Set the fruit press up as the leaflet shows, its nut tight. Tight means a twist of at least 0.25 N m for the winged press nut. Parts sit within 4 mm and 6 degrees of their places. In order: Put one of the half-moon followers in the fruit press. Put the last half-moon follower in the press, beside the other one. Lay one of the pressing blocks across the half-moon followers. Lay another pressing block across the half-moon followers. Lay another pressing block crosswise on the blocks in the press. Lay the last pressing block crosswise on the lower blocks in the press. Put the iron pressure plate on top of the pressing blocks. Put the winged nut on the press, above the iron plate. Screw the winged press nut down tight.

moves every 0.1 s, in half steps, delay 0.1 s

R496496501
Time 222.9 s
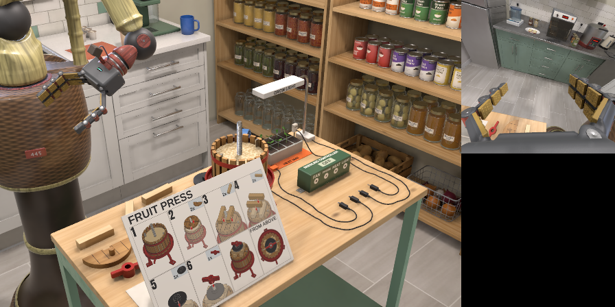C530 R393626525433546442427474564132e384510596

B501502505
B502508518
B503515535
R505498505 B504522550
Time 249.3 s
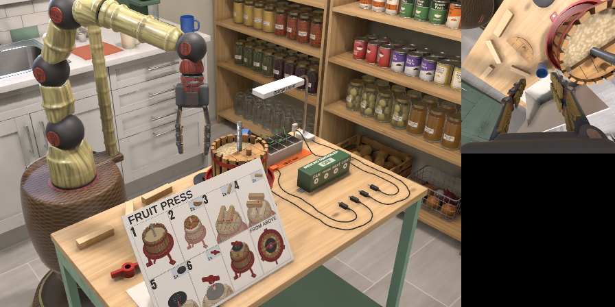C530 R468672565498597476600502500059e377587624

R444590528494526501500
R460598528494526501500
R472600527494524499500
R482602524496522499500
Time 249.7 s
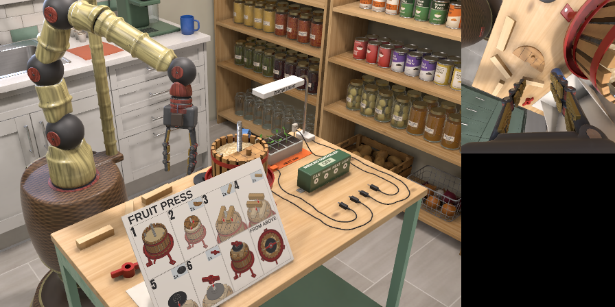C530 R458692571493596472598502481059e372587627

R487598521496520499500
R492582514496516499500
R495562507498512498500
R496538501
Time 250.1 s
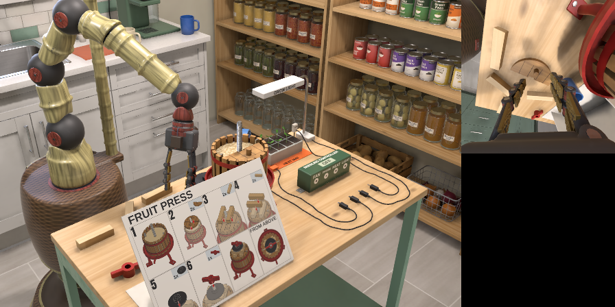C530 R456710574489595470595501469059e378591625

R496522499500502500500
R496508499
R498502500
R498498500500500498500
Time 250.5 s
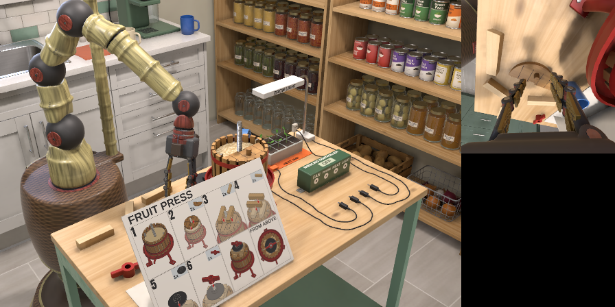C530 R456717574488595470594501466059e381593624

hold
hold
R491520494500500500460
R485540486500500500460
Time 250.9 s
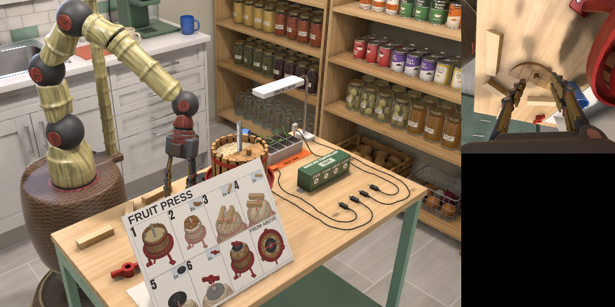C530 R456717574489595470594500466059e381593624

R485538486500500500460
R492518491
R495506497
R498500500500500500460
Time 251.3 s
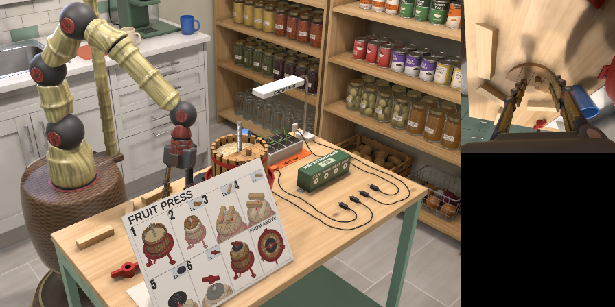C530 R454724572489595470594500466049e383594623

R498498500500500500462
hold
hold
hold
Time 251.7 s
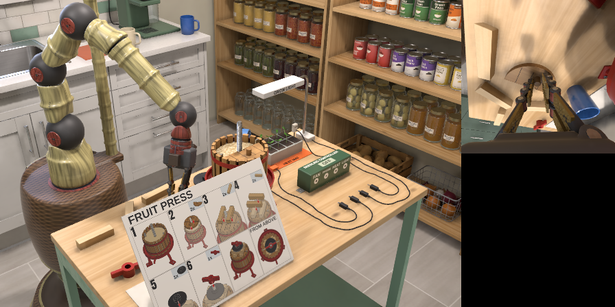C530 R454724572489595470594500466016e384594622

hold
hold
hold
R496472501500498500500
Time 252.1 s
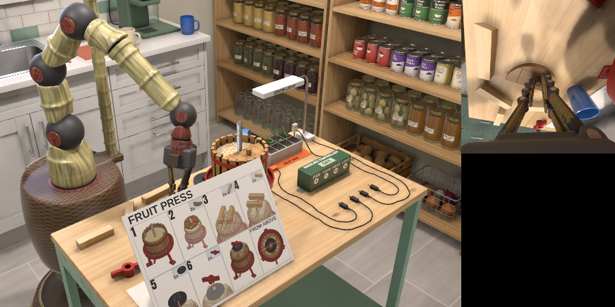C530 R454724572489595470594500466015e384594622

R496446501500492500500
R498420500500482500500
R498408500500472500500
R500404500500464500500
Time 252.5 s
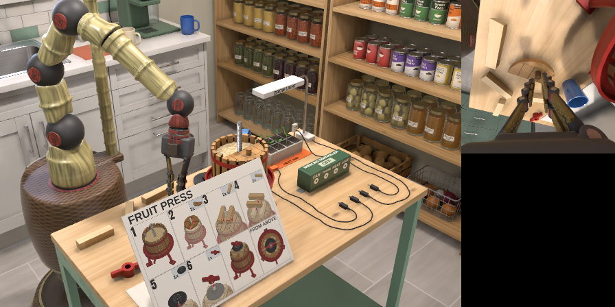C530 R454715572491595469596500472016e378592625

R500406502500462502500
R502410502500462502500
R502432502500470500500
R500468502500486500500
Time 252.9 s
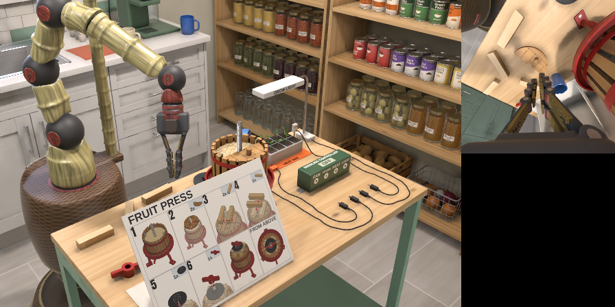C530 R455694572501595468600500502005e366587629

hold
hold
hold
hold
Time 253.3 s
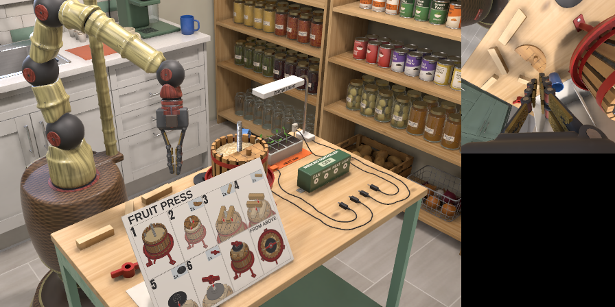C530 R455692572501595468600500505005e364587630

R497510505500506500540
R497526507500512500540
R497548509500522500540
R498562511502528498540
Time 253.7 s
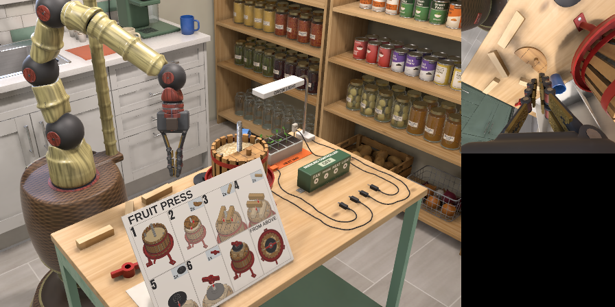C530 R455695573500595468600500501005e365587630

R497568509502530498540
R495564505500530498540
R494552503498524500540
R496540503500516500500
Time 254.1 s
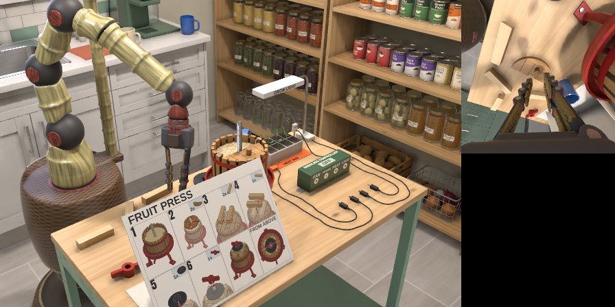C530 R455709575494595469598500480027e374590627

R498526500500508498500
R496516499500504498500
hold
hold
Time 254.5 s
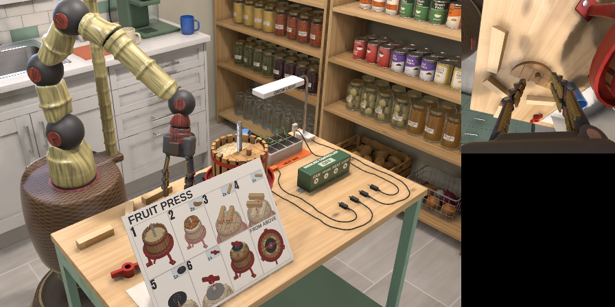C530 R454716575491595469596500471058e378592625

hold
R494524491500500500460
R491548483500500500460
R489546486500500500460
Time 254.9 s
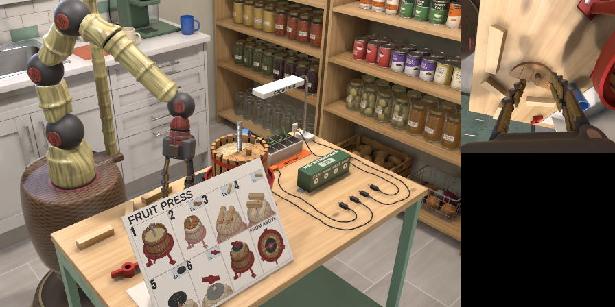C530 R454720574491595469596500472058e379592625

R494522491
R496506499500500498460
R494504501500500500460
R494504501500500502465
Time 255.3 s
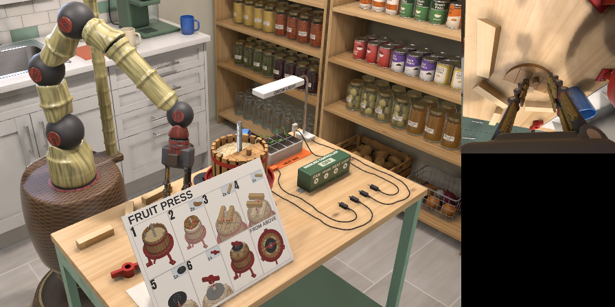C530 R453724572492595469596499471038e382594623

hold
hold
hold
hold
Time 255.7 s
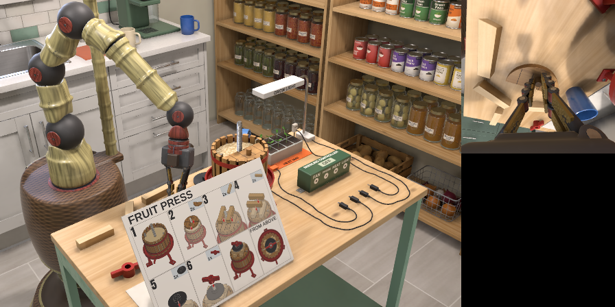C530 R453724572491595469596499471015e382594623

R496480501500496500500
R496454503500492500500
R497422507500482500500
R494408513500472500500
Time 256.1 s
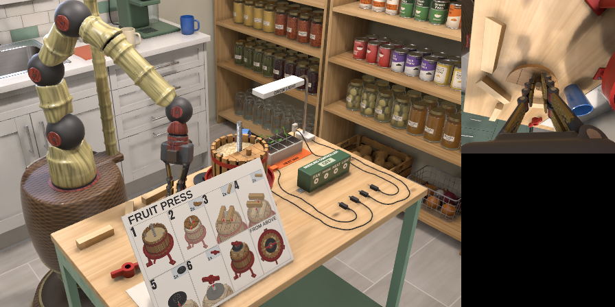C530 R453721572492595469597500474015e379593624

R493404518498466500500
R494408521498464500500
R496412521500462502500
R498416521500462502500
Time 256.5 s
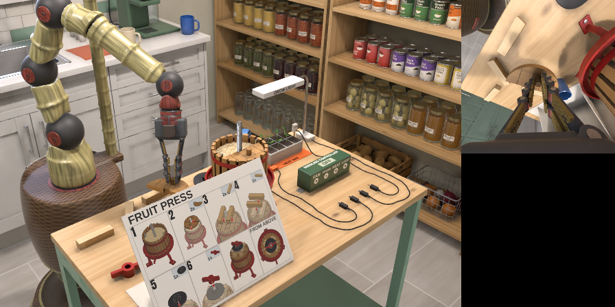C530 R452700576501595467600499500015e365588630

R500420520500462500500
R500422522500462500500
R504422524500462500500
R508424523500462502500
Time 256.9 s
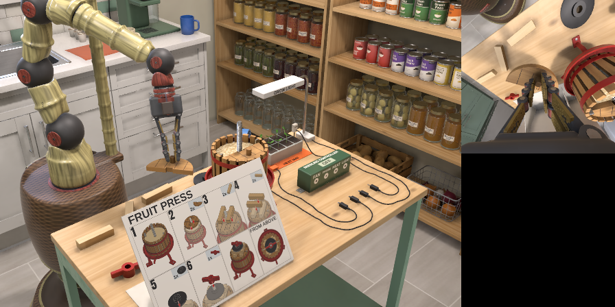C530 R452686580509595469597499525015e353586634

R512428522500462502500
R516428523500462500500
R525430524500462500500
R533436525500462500500
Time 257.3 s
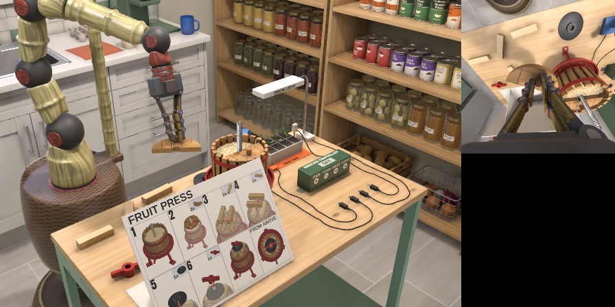C530 R456669586517595473584500554015e346585637

R547448524500462500500
R559458524500462500500
R570474518500462500500
R577488512500462498500
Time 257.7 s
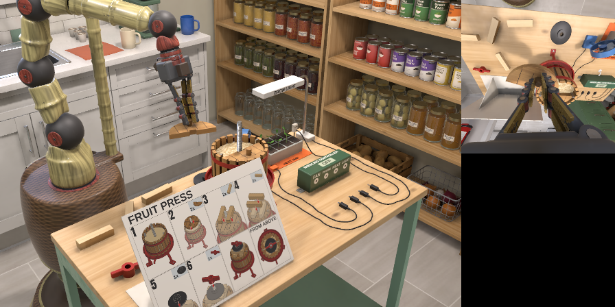C530 R467659591523595478566501575015e350584635

R583506507502462498500
R582516503502464498500
R572522495500470498500
R557522490500476498500
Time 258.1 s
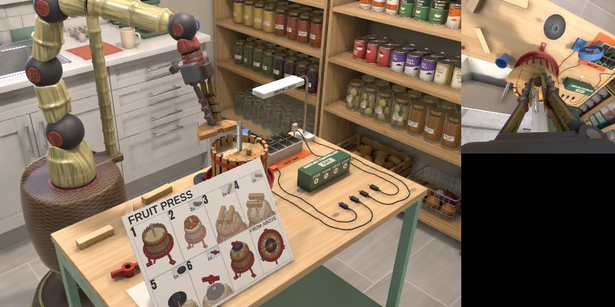C530 R485661592528595486544500590015e363584631

R537518489500484498500
R520512488500490498500
R507504493
hold
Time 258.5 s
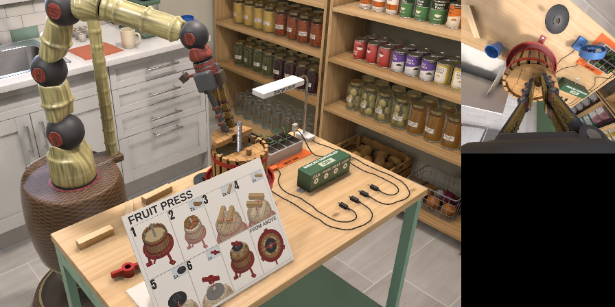C530 R493665590530595490533500594015e372585628

hold
hold
hold
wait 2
R503500495500506500500
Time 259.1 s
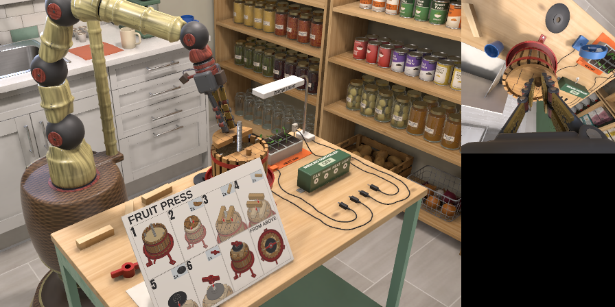C530 R493665590530595489533500594015e373585628

R510506490500512500500
R512514488502512500500
R508520490502508500500
R501524496
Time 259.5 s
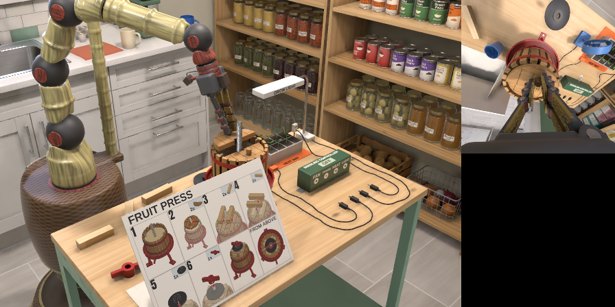C530 R495667588529595488539500592015e376586627

R498526500
R496522501
R496518501
R498510500
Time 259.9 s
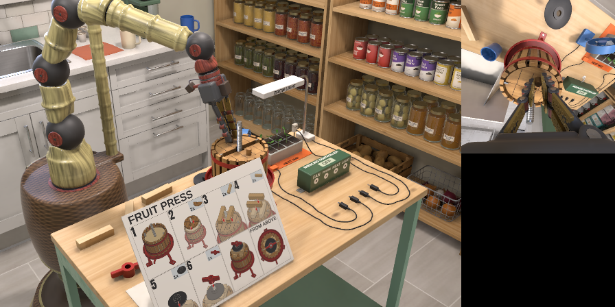C530 R496673588529595488541499591015e377587627

R498502500
hold
hold
R498502500500500500511
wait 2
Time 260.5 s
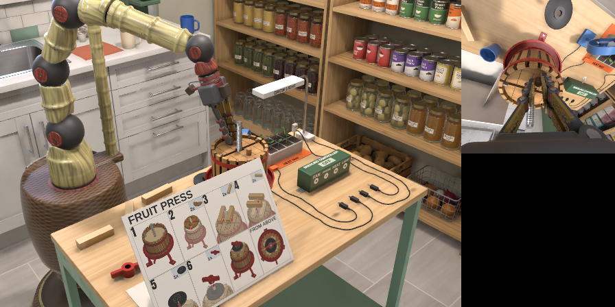C530 R496674588529595488541499591015e378587627

hold
hold
hold
R496500501
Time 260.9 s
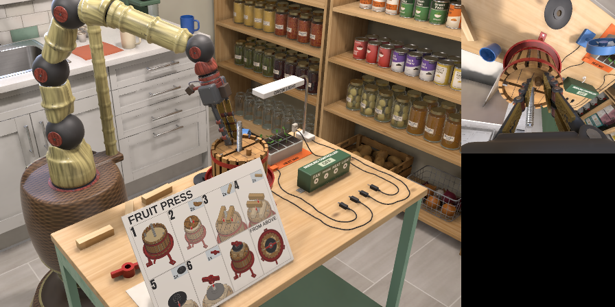C530 R496674588529595488540499591026e378587626

R494486501
R490466502
R490452502
R489456504
R494474501
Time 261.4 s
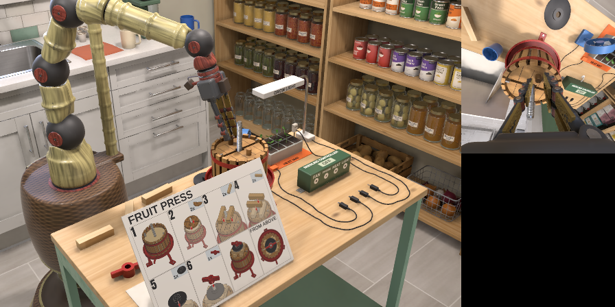C530 R495670588529595488541499591026e376586627

R498488500
hold
hold
R479488494500502500540
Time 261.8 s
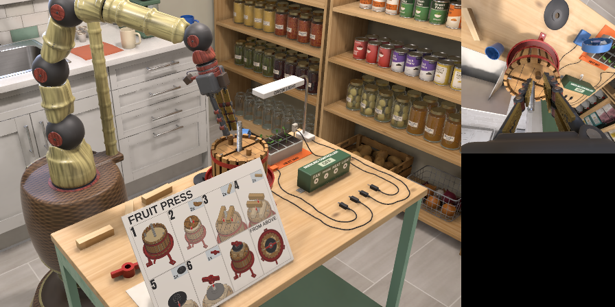C530 R495666588529595488541499591026e375586627

R458484483500504500540
R434494471500506500540
R418514462500508500540
R409530457500510500540
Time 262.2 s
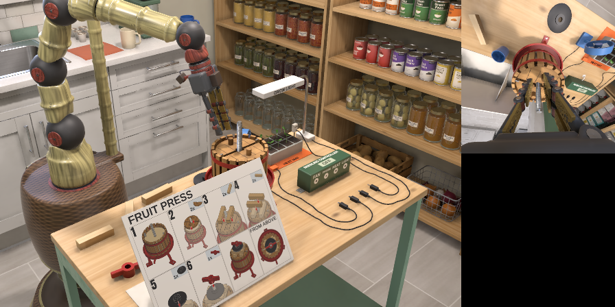C530 R487665585528595487543499590026e369585628

R407538456500510500540
R407542458500510502540
R409544457498512502540
R409546457498512502540
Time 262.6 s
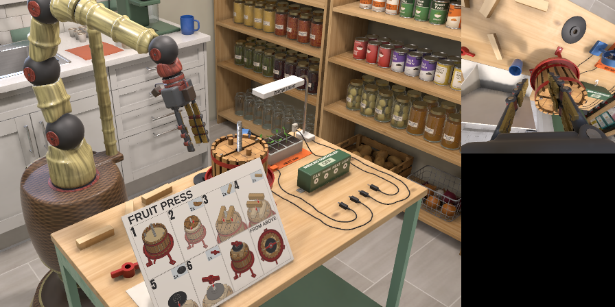C530 R469673576528595486549499587052e358584632

R409548459498512502540
R409550459500512502540
R411552459500514502540
R411552457498514502540
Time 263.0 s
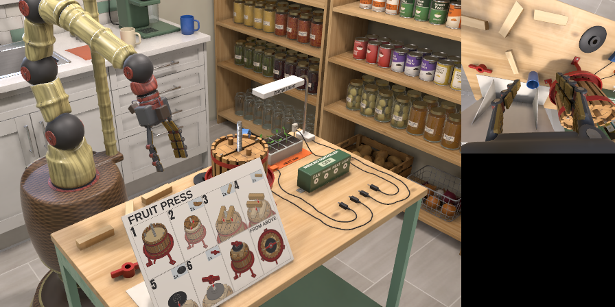C530 R450684567526595484556499583088e351585636

R411552459498512500536
R413552459498512500500
R413554459498514502500
R415556458498514502500
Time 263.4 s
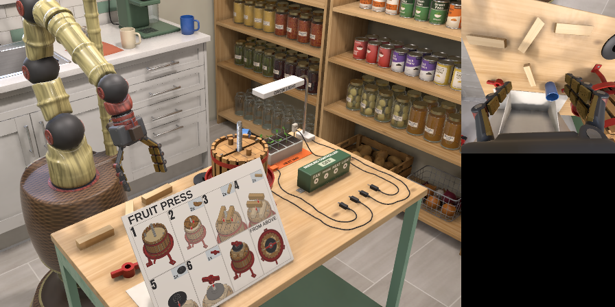C530 R434694559525595482563499578118e348586639

R415558458498512502500
R415558458498510500500
R415560458498510500500
R418562462498510502500
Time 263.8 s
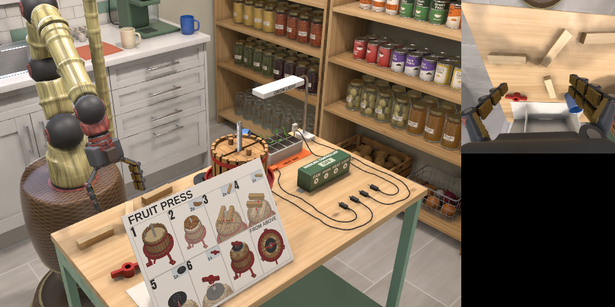C530 R415708550523595479570499572132e350588639

R426560463498510502500
R442552470498508502500
R458542479498506502500
R476530488
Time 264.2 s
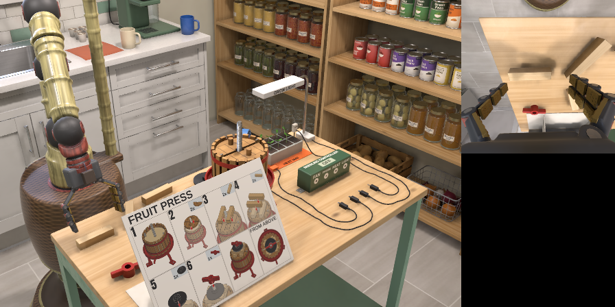C530 R400721542522595478574499567132e354589633

R488518492498502500500
R495508497
hold
hold
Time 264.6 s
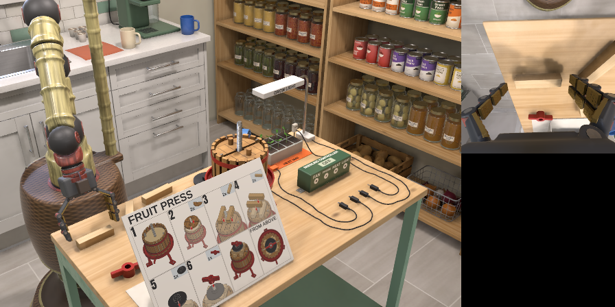C530 R396726540521595477575499566132e355590629

hold
hold
R500498500
R502498500
hold
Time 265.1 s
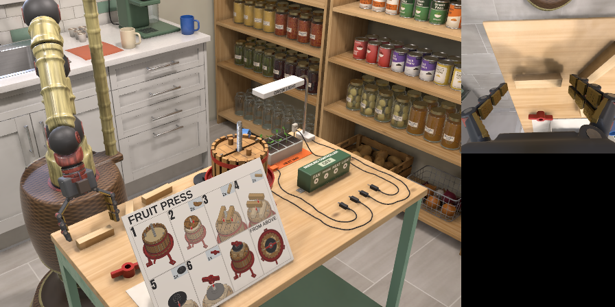C530 R397726540521595476575500566132e355590629

hold
hold
R500504498
R503512495500502500500
R505516495
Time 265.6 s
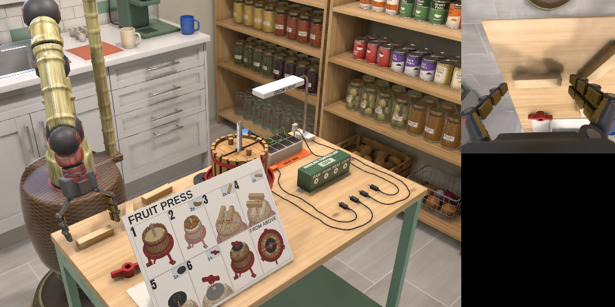C530 R397726540521595476575500566132e355590629

R504514497
hold
R498500500
hold
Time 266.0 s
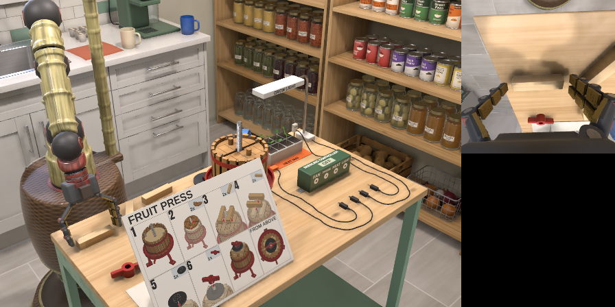C530 R398730539521595476576500565132e357591625

hold
R498498500500500500466
hold
hold
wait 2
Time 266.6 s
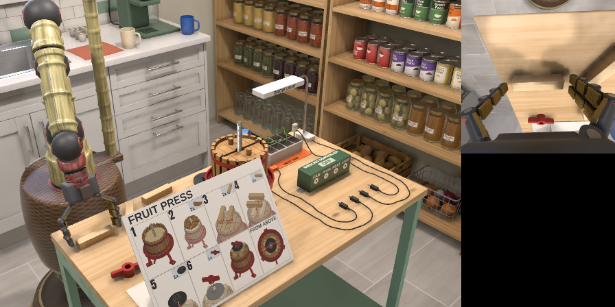C530 R398730539521595476576500565132e357591625

hold
hold
hold
hold
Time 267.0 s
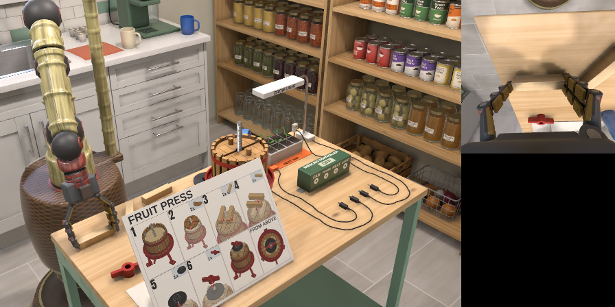C530 R398730539521595476576500565110e357591625

hold
hold
hold
R500474502500498500500
R505448503500494500500
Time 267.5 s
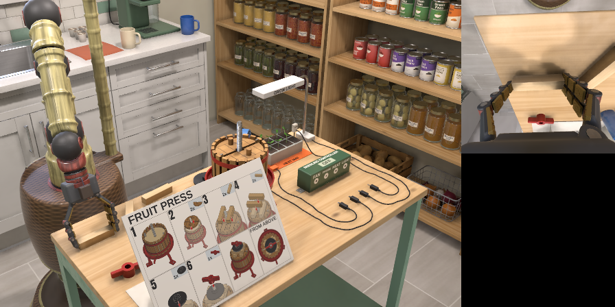C530 R398729539521595476576500565109e357591625

R518420509500488500500
R535408516500480500500
R555408523500474500500
R570416528500472500500
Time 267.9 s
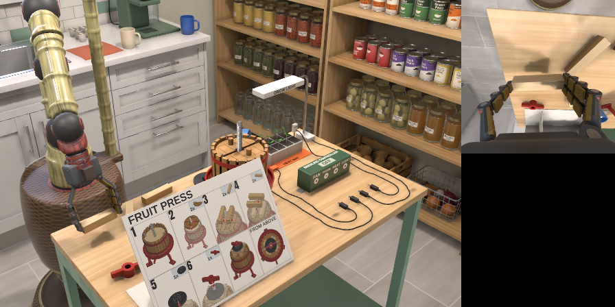C530 R403713541523595478568500573109e353589634

R581424532502470500500
R588428535502468498500
R592434536502466498500
R592438536502464498500
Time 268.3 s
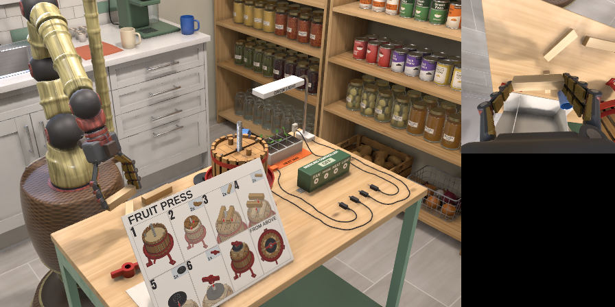C530 R420698548526595484551501586109e351587638

R592440536502462498500
R594440538502462498500
R596442538500462498500
R596442536500462498500
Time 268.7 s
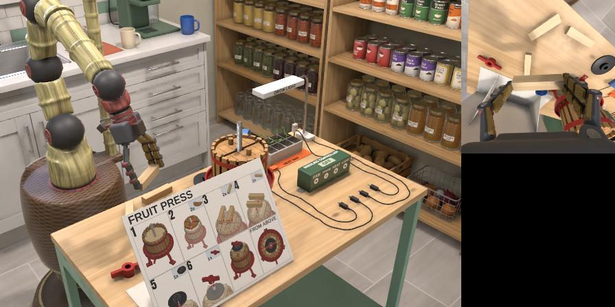C530 R440686555529595491527501596109e353586635

R594442534502462498500
R594440534502462498500
R594438534502462498500
R593436532502462498500
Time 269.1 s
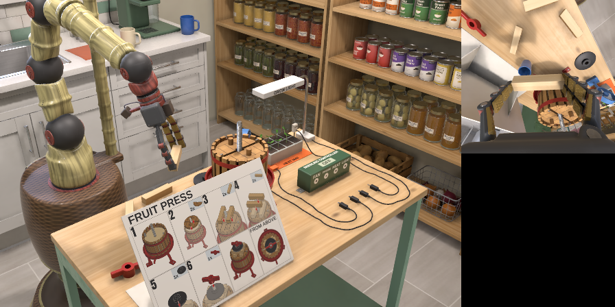C530 R460674562531595499500501600109e359585629

R591434530502464498500
R589432529502464498500
R587430529500464498500
R585432531500466498500
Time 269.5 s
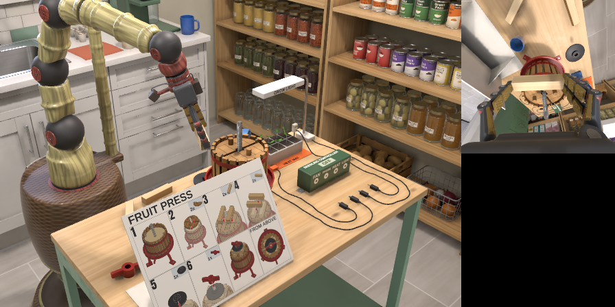C530 R479661569529595508473500596109e370585622

R586436537502468498500
R585442544502468498500
R587462551500468498500
R582490558500472498500
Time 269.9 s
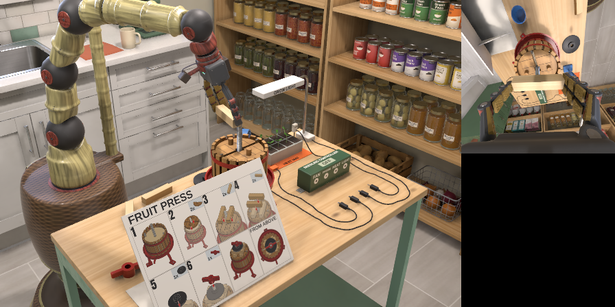C530 R498648577526595515451500587109e385588617

R565534553502474498500
R542570539502478498500
R517584513502486498500
R501576492
